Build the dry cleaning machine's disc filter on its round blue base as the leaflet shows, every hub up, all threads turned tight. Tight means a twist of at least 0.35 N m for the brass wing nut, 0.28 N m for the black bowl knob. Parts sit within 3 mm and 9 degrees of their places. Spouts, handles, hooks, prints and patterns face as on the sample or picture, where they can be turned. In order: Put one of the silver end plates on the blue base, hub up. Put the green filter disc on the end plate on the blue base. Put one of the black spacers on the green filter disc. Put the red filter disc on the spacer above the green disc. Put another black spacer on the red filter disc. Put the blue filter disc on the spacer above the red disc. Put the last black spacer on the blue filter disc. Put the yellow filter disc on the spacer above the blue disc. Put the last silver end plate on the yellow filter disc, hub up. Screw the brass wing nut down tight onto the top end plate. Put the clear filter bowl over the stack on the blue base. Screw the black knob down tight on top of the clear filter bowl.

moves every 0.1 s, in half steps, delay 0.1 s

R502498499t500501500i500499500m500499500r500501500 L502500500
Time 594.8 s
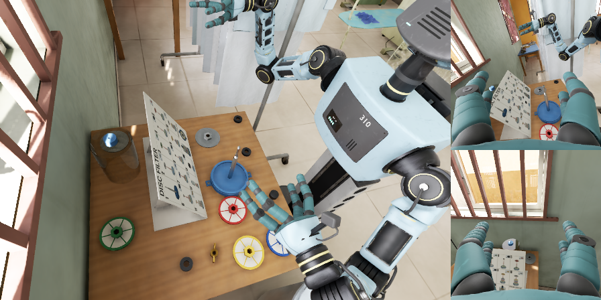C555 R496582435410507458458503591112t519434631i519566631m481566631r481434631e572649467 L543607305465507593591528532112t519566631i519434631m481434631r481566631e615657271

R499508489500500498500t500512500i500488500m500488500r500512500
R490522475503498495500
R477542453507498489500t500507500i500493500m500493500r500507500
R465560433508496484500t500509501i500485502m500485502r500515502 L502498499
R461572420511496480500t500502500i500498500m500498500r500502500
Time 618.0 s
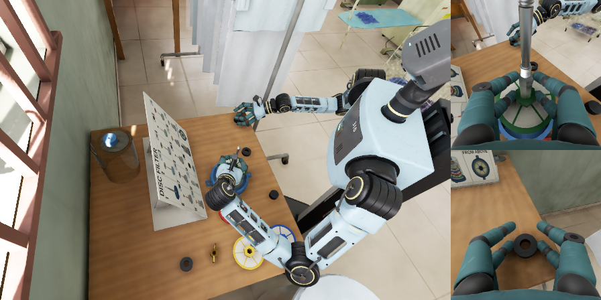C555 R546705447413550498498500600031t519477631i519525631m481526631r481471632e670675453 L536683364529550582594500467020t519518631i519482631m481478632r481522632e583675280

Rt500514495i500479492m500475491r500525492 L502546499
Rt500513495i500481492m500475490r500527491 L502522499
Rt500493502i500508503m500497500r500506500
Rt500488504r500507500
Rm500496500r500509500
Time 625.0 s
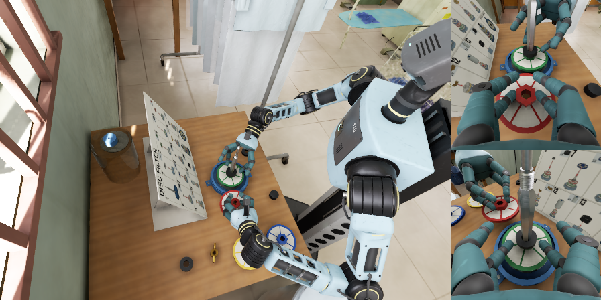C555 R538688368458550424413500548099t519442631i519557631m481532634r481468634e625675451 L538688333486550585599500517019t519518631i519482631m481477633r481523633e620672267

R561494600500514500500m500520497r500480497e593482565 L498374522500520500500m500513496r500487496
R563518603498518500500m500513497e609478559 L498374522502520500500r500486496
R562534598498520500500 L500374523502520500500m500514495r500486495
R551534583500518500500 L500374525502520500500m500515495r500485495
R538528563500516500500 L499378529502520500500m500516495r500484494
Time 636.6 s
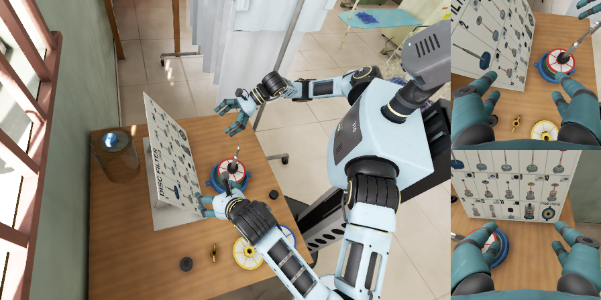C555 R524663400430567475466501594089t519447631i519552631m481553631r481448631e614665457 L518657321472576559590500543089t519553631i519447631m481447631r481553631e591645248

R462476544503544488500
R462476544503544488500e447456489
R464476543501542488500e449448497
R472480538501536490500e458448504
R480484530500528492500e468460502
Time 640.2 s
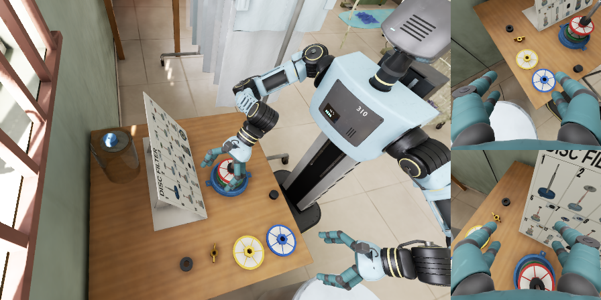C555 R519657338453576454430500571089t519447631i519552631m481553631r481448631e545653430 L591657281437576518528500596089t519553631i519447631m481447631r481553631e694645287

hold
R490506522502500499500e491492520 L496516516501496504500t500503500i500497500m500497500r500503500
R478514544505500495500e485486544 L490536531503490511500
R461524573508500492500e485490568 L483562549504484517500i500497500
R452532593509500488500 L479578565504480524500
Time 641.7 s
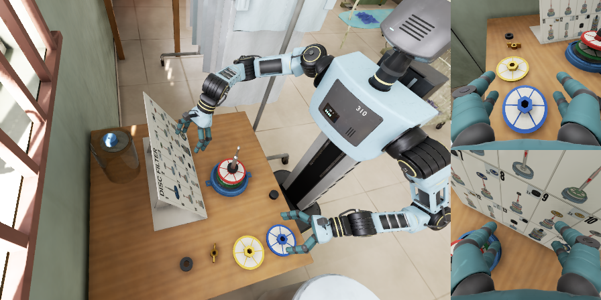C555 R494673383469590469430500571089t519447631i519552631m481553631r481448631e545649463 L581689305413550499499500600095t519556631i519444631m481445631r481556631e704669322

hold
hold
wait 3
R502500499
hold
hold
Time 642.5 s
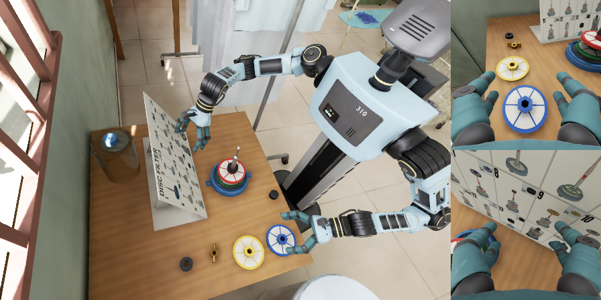C555 R493674384469590469430500572089t519447631i519552631m481553631r481448631e545649464 L581689305414550499499500600095t519556631i519444631m481445631r481556631e703669322

hold
L502516500t500494500i500505500m500506500r500494500
L502534499t500488500i500511500m500513500r500488500
L502554499t500488500i500511500r500488500
L502564499t500488500i500511500m500512500r500488500
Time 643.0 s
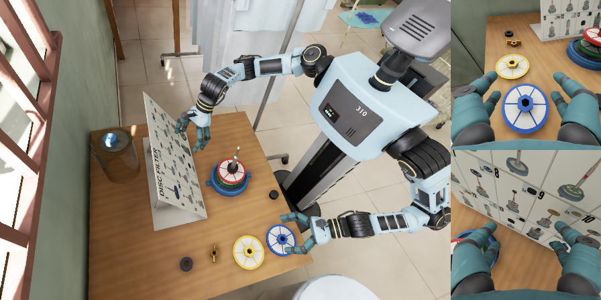C555 R493674383469590469430500572089t519447631i519552631m481553631r481448631e545649464 L581693305414550499499500600081t519548631i519450631m481452631r481549631e704669322

L502558500t500488500i500511500m500512500r500488500
L504544501t500488500i500511500m500512500r500488500
L504526501t500488500i500511500m500512500r500488500
Lt500488500i500512500m500512500r500488500
Lt500488500i500512500m500512500r500488500
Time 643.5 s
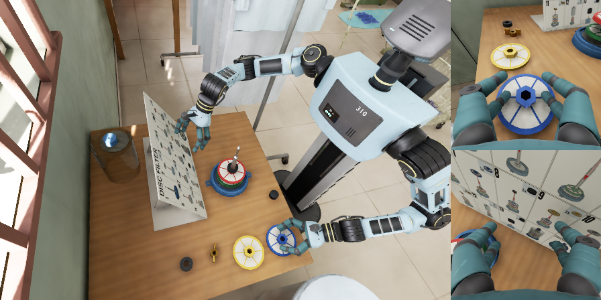C555 R493674383469590469430500572089t519447631i519552631m481553631r481448631e545649464 L581703305413550499499500600049t519530631i519465632m481468631r481533631e704669322

Lt500490500i500512500m500512500r500488500
R502498500 Lt500495500i500511500m500505500r500493500
Lt500497500i500506500m500500499r500494500
Li500503499m500504499r500496499
Lt500494498i500508497m500512497r500489497
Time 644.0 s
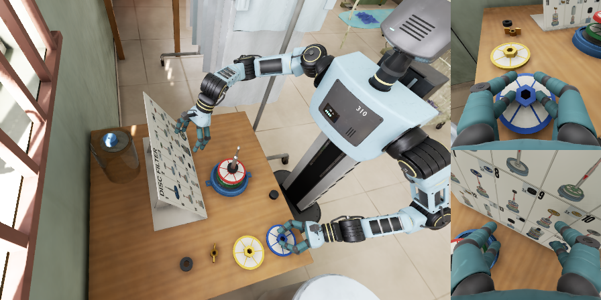C555 R493674383469590469430500572089t519447631i519552631m481553631r481448631e545649464 L582703305414550499499500600023t519519631i519480632m481476631r481523632e704669322

Lt500488495i500516493m500521493r500481492
Lt500485493i500522490m500527489r500474489
L500488500t500490496i500516493m500526490r500475490
L500466502t500497499i500507497m500524491r500478491
L491440512500506500500t500511505i500487506m500505500r500496500
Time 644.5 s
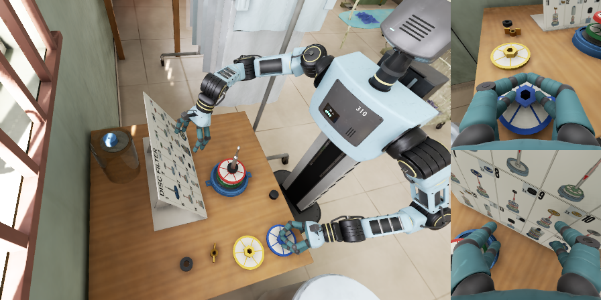C555 R493674383469590469430500572089t519447631i519552631m481553631r481448631e545649464 L581702305414550499499500600000t519507626i519495625m481478631r481522631e704669322

L478420531500512500500m500506500r500495500e480508482
L462408550500520500500m500507500r500494500e458516469
L453402564500526502500m500509499r500492499e439524457
L446400573500530502500m500510498r500491498e421526445
L444400574500530500500m500510498r500490498
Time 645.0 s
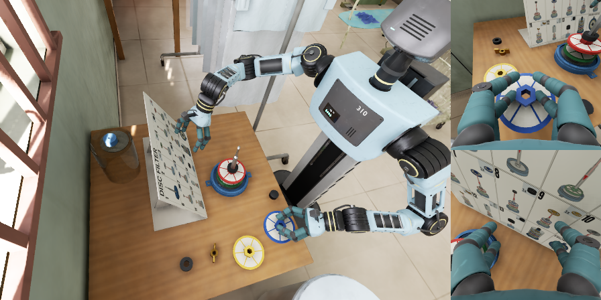C555 R493674383469590469430500572089t519447631i519552631m481553631r481448631e545649464 L574685313414550509511500599019t519518631i519483631m481477633r481523632e698671318

L443400576500530500500m500511497r500489497
L443400576500532500500m500512497r500488497
L441400578502532500500r500487497
L441400578502532500500m500513496r500486496e351500462
L441400578501532502500m500514496r500485496e345492475
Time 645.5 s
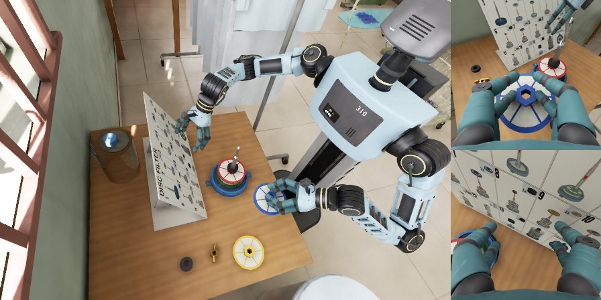C555 R493674383469590469430500572089t519447631i519552631m481553631r481448631e545649464 L561664330418551528532500595019t519518631i519482631m481478633r481523633e674676305

L443398578501532502500m500515495r500485495e342480487
L440402582500532502500m500516495r500484495e344468495
L437410585500532500500m500516494r500483494e350458507
L431434592500534500500m500517494r500482494e366458522
L425464599502534500500m500518494e388464535
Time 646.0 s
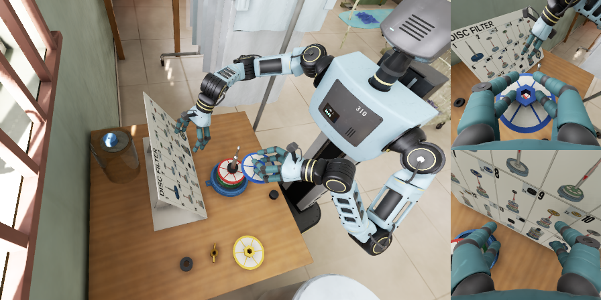C555 R493674383469590469430500572089t519447631i519552631m481553631r481448631e545649464 L549645345426551544551500586019t519518631i519482631m481478632r481523632e641671301

L429488593501530502500m500519493r500481493e413474542
L443504578501522502500r500480493
L461506554501514502500m500520492r500480492
L482504529m500521492r500479492
Lr500478492
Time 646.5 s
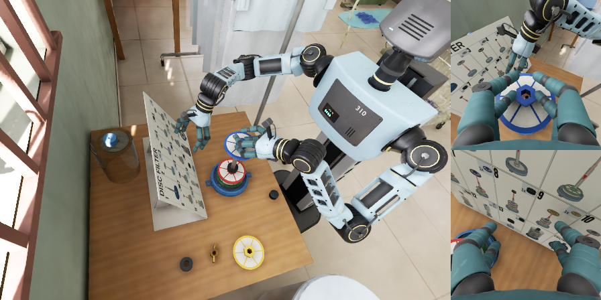C555 R493674384469590469430500572089t519447631i519552631m481553631r481448631e545649464 L535642364436551558567500574019t519518631i519482631m481478632r481522632e623665308

L501500502m500522491r500478491
Lm500523491r500477491
hold
L502502499m500524490r500476490
L502520499500502500500m500525490r500475490
L503544497r500474489
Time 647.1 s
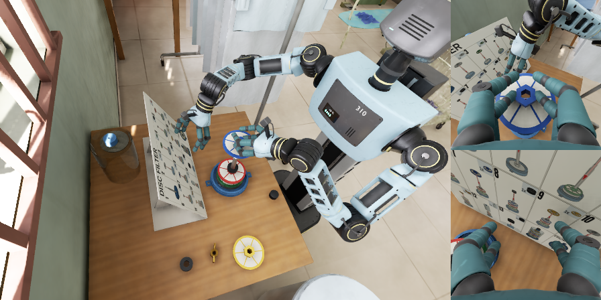C555 R493674384469590469430500572089t519447631i519552631m481553631r481448631e545649464 L534642364436550558567500574019t519518631i519482631m481478632r481522632e622665309

L503574497m500526489
L503592497m500527489r500473489e547538508
L504590499r500473488e545536511
L504578501m500528488r500472488
L504566501m500529488r500471487
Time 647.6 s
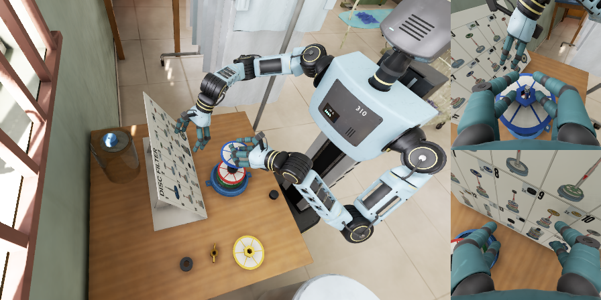C555 R493674384469590469430500572089t519447631i519552631m481553631r481448631e545649464 L534658364437550559568500573019t519518631i519482631m481478632r481522632e629671310

L502562500m500529487
L502566499m500530487r500470486
L500572498
L500566498m500531486r500469486
L502550500m500531486r500468485e520512511
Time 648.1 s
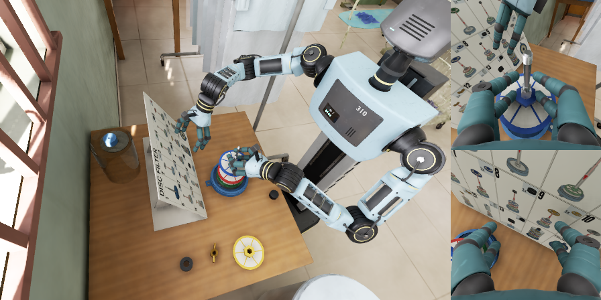C555 R493674384469590469430500572089t519447631i519552631m481553631r481448631e545649464 L535673364437550559568500573019t519518631i519482631m481479632r481522632e636675311

L502530500m500532486
Lm500532485r500467484
Lm500533485r500466484
Lm500533484r500466483
Lm500534484r500465483
Lr500465482
Lt500512500i500487500m500523488r500476487
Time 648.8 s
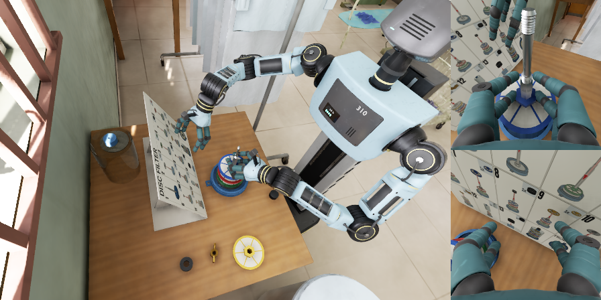C555 R493674384469590469430500572089t519447631i519552631m481553631r481448631e545649464 L535678364436550559568500573019t519518631i519482631m481478632r481522632e639677312

L500500500t500524500i500475500m500510494r500488493
L508492492t500534500i500465500m500495500r500504499
L527480476t500531500i500468500m500483503r500515503
L545466454t500520499m500476503r500521503
L559454432500498500500m500471501r500526502
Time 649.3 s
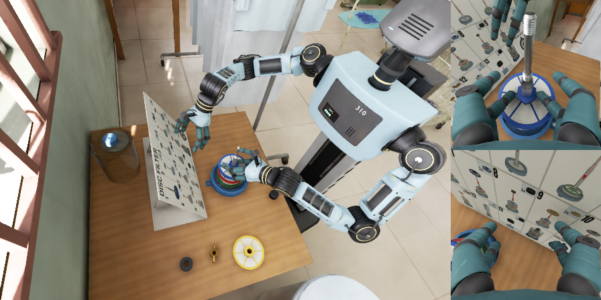C555 R493674384469590469430500572089t519447631i519552631m481553631r481448631e545649464 L536676362436550559568500573089t519554632i519448632m481470632r481530632e640677311

L544462416500494500500m500476498r500524499e542488457
L509482401500486500500m500484498r500518498e527488468
L469504393500480500500m500491498e507490481
L443522391500476500500e490490489
L433530392500474500500e479490495
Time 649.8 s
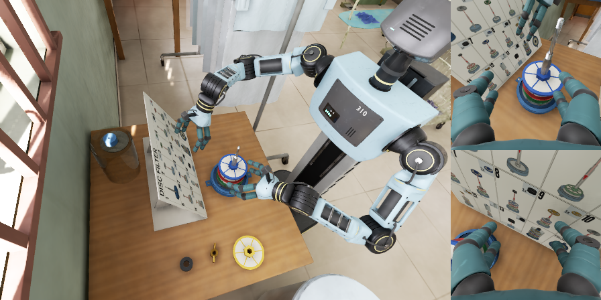C555 R493674383469590469430500572089t519447631i519552631m481553631r481448631e545649464 L539672343432550553562500579101t519559631i519442632m481443632r481557632e647674303

L430532393500472500500e471490499
L428532395500472500500e465490501
L428532395500472500500
L426534394500472502500
L428534395498472501500
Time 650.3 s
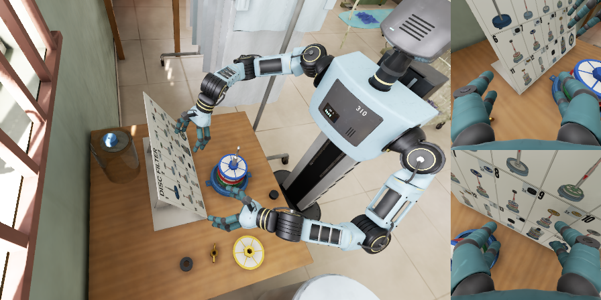C555 R493674383469590469430500572089t519447631i519552631m481553631r481448631e545649464 L524679319423550540545499589101t519559631i519442632m481442631r481558631e641672303

L428534395498470501500
L428534395498470500500
L427534397500470500500
L427534397498472500500
L435530407498474500500
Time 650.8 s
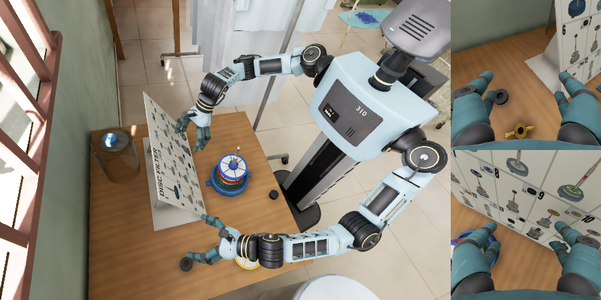C555 R493674383469590469430500572089t519447631i519552631m481553631r481448631e545649464 L508687296417550523527499596101t519559631i519442632m481442631r481558631e629666303

L449522425498478500500
L467514450
L484506475
L494500492498496501500
L500498498
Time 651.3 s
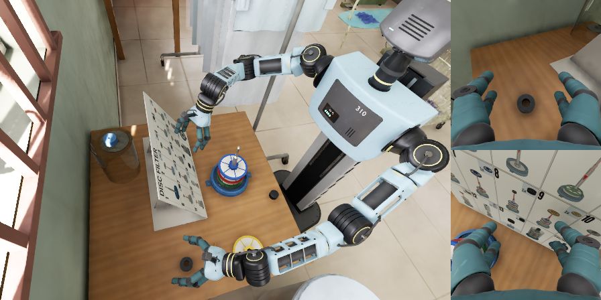C555 R493674383469590469430500572089t519447631i519552631m481553631r481448631e545649464 L499691283415550514516500599101t519559631i519442632m481442631r481558631e617657304

L502498500500498500500
hold
hold
L503514503t500494500i500505500m500506500r500495500
L505532505t500487500i500511500m500512500r500489500
L505552505m500512500
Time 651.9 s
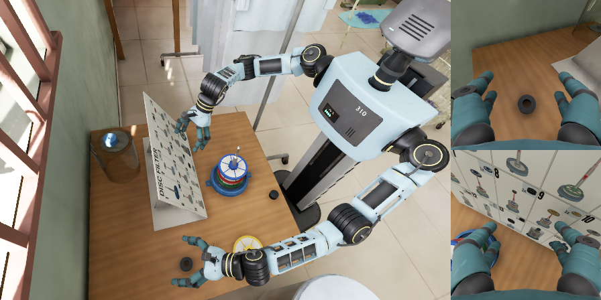C555 R493674383469590469430500572089t519447631i519552631m481553631r481448631e545649464 L498692283414550513515500599099t519558631i519442632m481442631r481558632e616657305

L505562503t500488500i500510499m500512500r500490499
L504556501t500488500i500510499m500512500r500490499
L505542503t500488500i500511500m500512500r500489500
L503522503t500488500i500512500m500512500r500488500
L506510501t500488500i500512500m500512500r500488500
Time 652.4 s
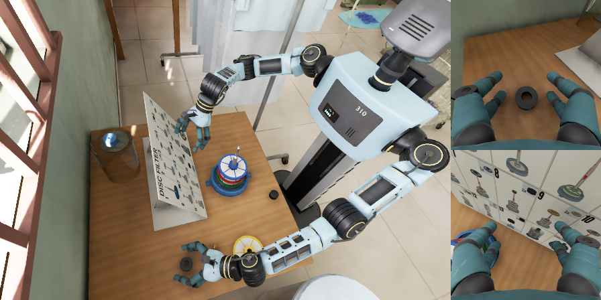C555 R493674383469590469430500572089t519447631i519552631m481553631r481448631e545649464 L498703283414550513515500599065t519538631i519457631m481460631r481543631e612655308

Lt500488500i500512500m500512500r500488500
Lt500495500i500512500m500512500r500488500
Lt500495500i500511500m500506500r500489500
Lt500497500i500505500m500506500r500495500
Lt500499500m500503499r500498500
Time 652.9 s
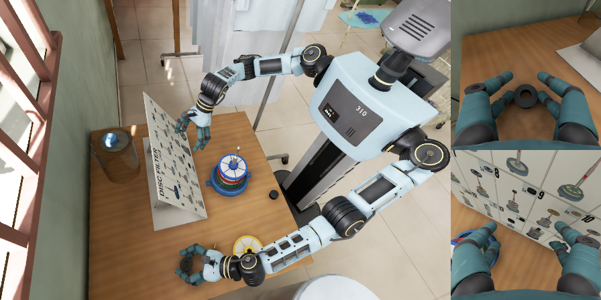C555 R493674384469590469430500572089t519447631i519552631m481553631r481448631e545649464 L499705283414550513515500599035t519525631i519474631m481472632r481527631e611654309

Lt500496499i500506498m500510498r500492498
Lt500491497i500514495m500518494r500483495
Lt500485494i500522491m500527490r500475490
L503486503t500488495r500475490
L505466503t500507503i500491504m500504500r500496500
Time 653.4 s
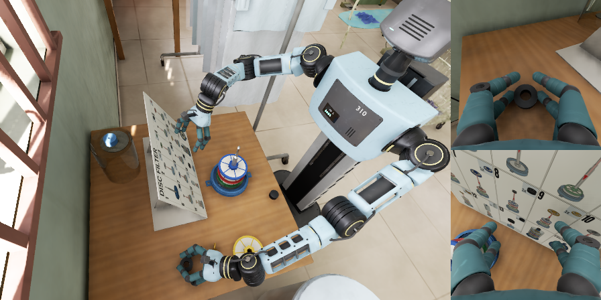C555 R493674384469590469430500572089t519447631i519552631m481553631r481448631e545649464 L499705283414550513515500599012t519515628i519487627m481474631r481526631e611654309

L511440515500504500500m500505500r500495500e536532487
L524422537500510500500m500506500
R504498501 L534410562500516502500r500493499
L541408581500520502500m500508499r500492499
L545410592500524500500m500509499r500491499
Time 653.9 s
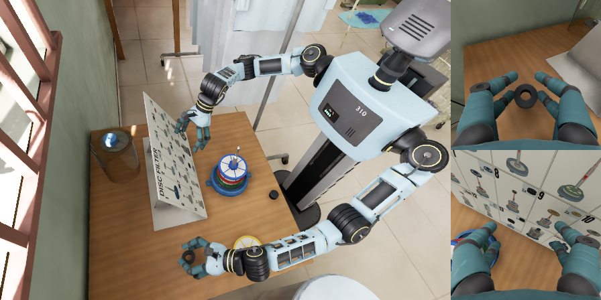C555 R493674383469590469430500572089t519447631i519552631m481553631r481448631e545649464 L501693288415550516519500598026t519522631i519479631m481473632r481527632e620661306

L546410594502526500500m500510499r500490499
L546410596502528500500m500511498r500489498
L546408596502528500500r500488498e513504491
L544408594500528500500m500512497r500487497e503498495
L544408594500528500500m500513497r500486497
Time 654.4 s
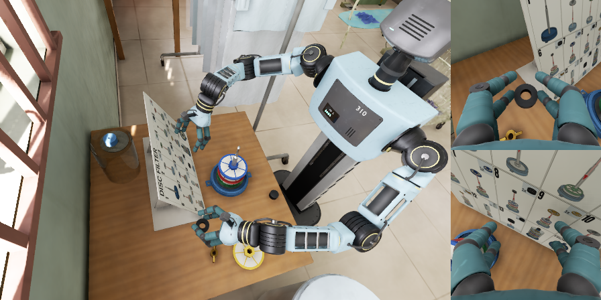C555 R493674384469590469430500572089t519447631i519552631m481553631r481448631e545649464 L510674308419550531536500593027t519522631i519478631m481474632r481527633e628665302

L544408594502528500500m500514496r500486496
L546408594502528500500r500485496
L546410596502528500500m500515495r500484495
L546410596500528500500m500516495
L547418601500528500500r500483494e469484509
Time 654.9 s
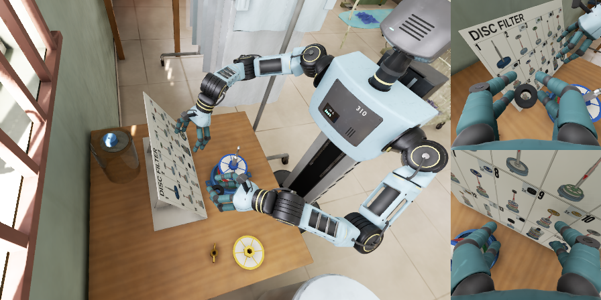C555 R493674384469590469430500572089t519447631i519552631m481553631r481448631e545649464 L519655329426550545553500585027t519522631i519478631m481474632r481526632e627663301

L549432606500528500500m500517495r500482494e469488515
L552454612502528500500r500482494e476498521
L555480617502528500500m500518494r500481494e485508525
L551498608502526500500m500519494r500480493
L544508588500520500500
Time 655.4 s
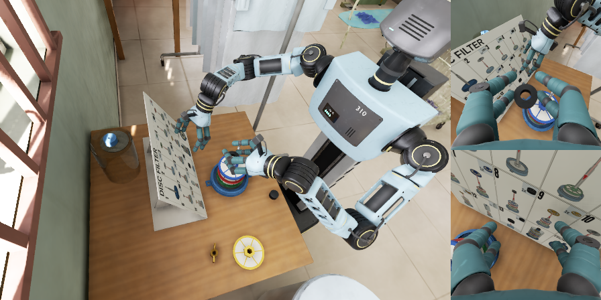C555 R493674384469590469430500572089t519447631i519552631m481553631r481448631e545649464 L529642352436550559568501573027t519522631i519478631m481474632r481526632e623662303

L530506559500514500500m500520493r500479493
L517504531m500521493r500479493
Lm500522492r500478492
Lr500477492
Lm500523492
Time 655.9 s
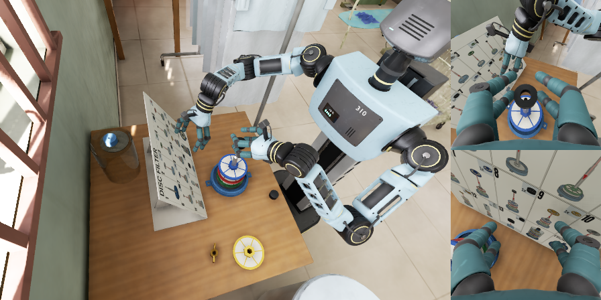C555 R493674384469590469430500572089t519447631i519552631m481553631r481448631e545649464 L535644365442550564575501567027t519522631i519478631m481474632r481526632e622663306

Lr500476491
Lm500524492r500475491
Lm500525491
Lr500474490
L504498499m500526491
Lm500527491r500473490
Lm500527490r500472489
Lm500528490
L502500499m500528490r500471489
Lm500529489r500471488
L502502499r500470488
L502516499m500530489
L502538499m500531488r500469487
L502564499
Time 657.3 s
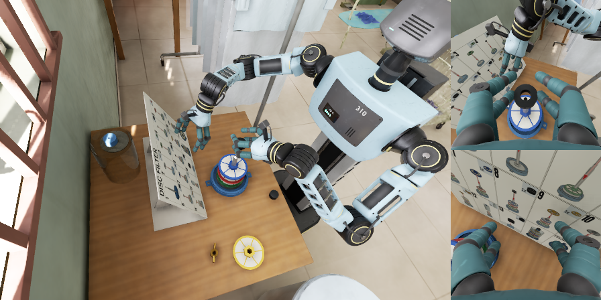C555 R493674384469590469430500572089t519447631i519552631m481553631r481448631e545649464 L535644365442550565575500566027t519522631i519478631m481475632r481525632e622664306

L502582499m500532488r500468487e539536510
L502594499m500532487r500467486e542538513
L502598500m500533487e542536515
L502594499m500533486
L504582499m500534486r500466485
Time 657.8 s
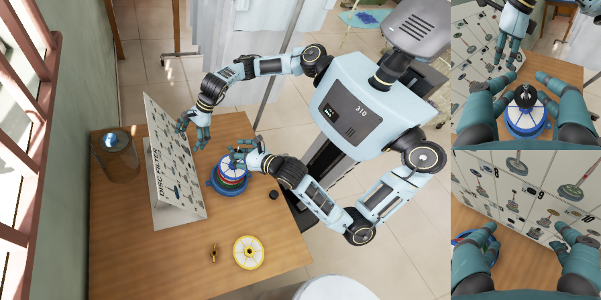C555 R493674384469590469430500572089t519447631i519552631m481553631r481448631e545649464 L534662364443550565575500566027t519522631i519478631m481475632r481525632e630671308

L504562499r500465485
L504544501m500535485r500465484
L502524500r500464484
Lm500535485
L502502499m500536484r500463483
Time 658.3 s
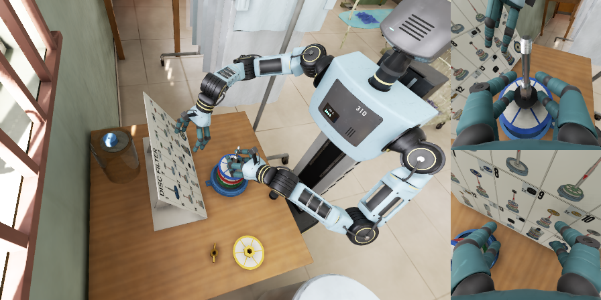C555 R493674384469590469430500572089t519447631i519552631m481553631r481448631e545649464 L535675365443550565575500566027t519522631i519478631m481475632r481525632e636674309

hold
Lm500537483r500462482
hold
Lt500512500i500488500m500527488r500472487
L502498499t500524500i500476500m500514494r500485494
L511490490t500532500i500467500m500501500r500498500
L523478475m500495501r500504501
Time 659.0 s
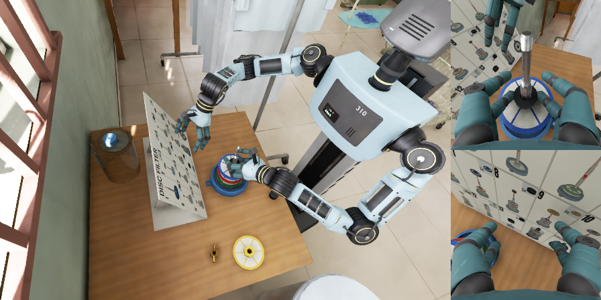C555 R493674384469590469430500572089t519447631i519552631m481553631r481448631e545649464 L535675364443550565575500566056t519537632i519465632m481474631r481526631e636674309

L541466453i500484499m500490502r500510502
L557456430500498500500m500485502r500515502e543492459
L558466412499494498500m500477500r500523500e555490456
L547486396497488495500m500479498r500521498e558488457
L534512385494482492500m500484498r500516498e560486460
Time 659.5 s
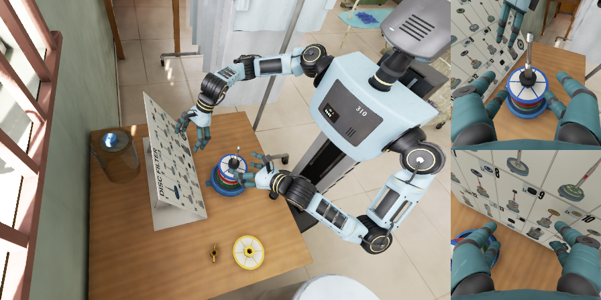C555 R493674383469590469430500572089t519447631i519552631m481553631r481448631e545649464 L544669352441551563573500568095t519556632i519444631m481456633r481543633e643673303

L522532380492478492500e556486467
L515544378492474492500m500496499r500505499
L511550377490474489500
L511550377490472489500
L511550377490472489500
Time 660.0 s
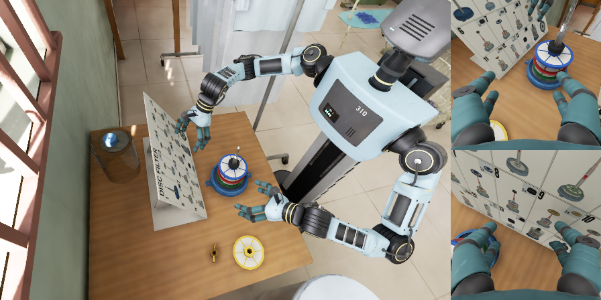C555 R493674383469590469430500572089t519447631i519552631m481553631r481448631e545649464 L548677325435558550561500579095t519556632i519444631m481444631r481556631e655670296

L510550379492472490500
L510550381493472488500e519490490
L509544393494476490500
L508536413494480490500
L507524442495486495500
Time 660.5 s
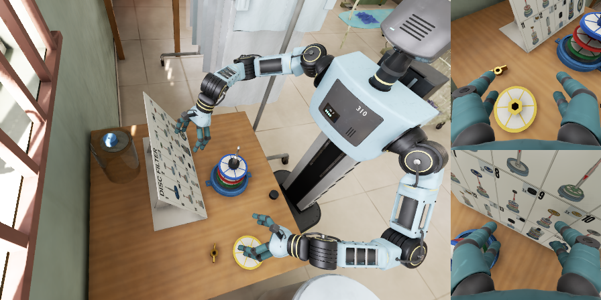C555 R493674383469590469430500572089t519447631i519552631m481553631r481448631e545649464 L550686302432565535546500589095t519556632i519444631m481444631r481556631e661667292

L504512470
hold
hold
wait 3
L501498502
L501498504
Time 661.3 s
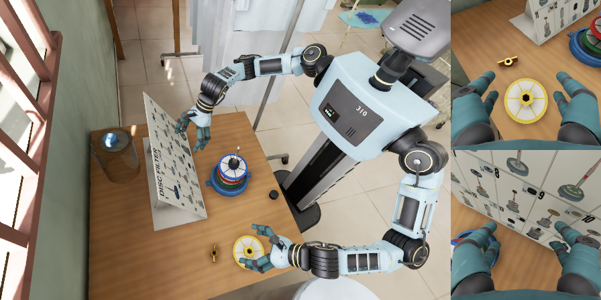C555 R493674383469590469430500572089t519447631i519552631m481553631r481448631e545649464 L550690294432567529540500592095t519556632i519444631m481444631r481556631e662666291

hold
hold
hold
L502516500t500495500i500505500m500506500r500494500
L502534500t500489500i500511500m500512500r500488500
L502554500i500511500m500512500r500488500
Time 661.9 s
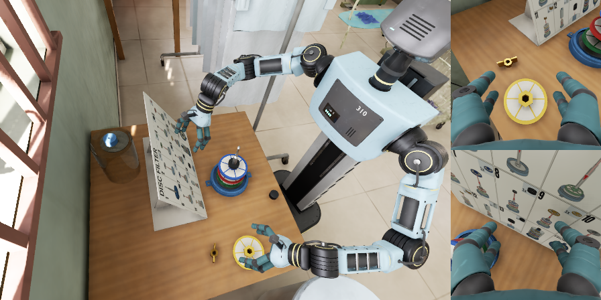C555 R493674383469590469430500572089t519447631i519552631m481553631r481448631e545649464 L550690294432567529540500592094t519555632i519445631m481445631r481555631e662666292

L502562500t500490500i500511500m500512500r500488500
L501556502t500489500i500511500m500512500r500488500
L501544502t500489500i500511500m500512500r500488500
L502526500t500489500i500511500m500512500r500488500
Lt500488500i500512500m500512500r500488500
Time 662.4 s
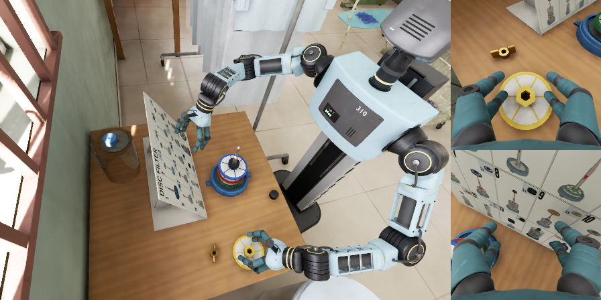C555 R493674383469590469430500572089t519447631i519552631m481553631r481448631e545649464 L550702295432567530540500592061t519538632i519461631m481462631r481538631e663669294

L502502500t500488500i500512500m500512500r500488500
Lt500487500i500512500m500512500r500488500
Lt500494500i500512500m500507500r500489500
Lt500495500i500506500m500502500r500494500
Lt500498499i500502499m500503499r500498499
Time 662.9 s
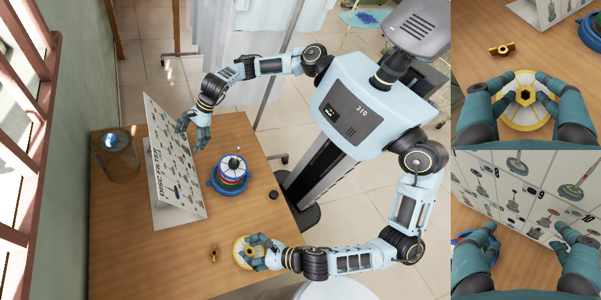C555 R493674384469590469430500572089t519447631i519552631m481553631r481448631e545649464 L550703294432567530540500592027t519521632i519477632m481476632r481524631e663669295

Lt500494497i500506497m500509497r500492497
Lt500489496i500514494m500518494r500483494
Lt500485494i500522491m500526490r500475490
L502490500r500475490
L501468502t500494497i500510495e495498497
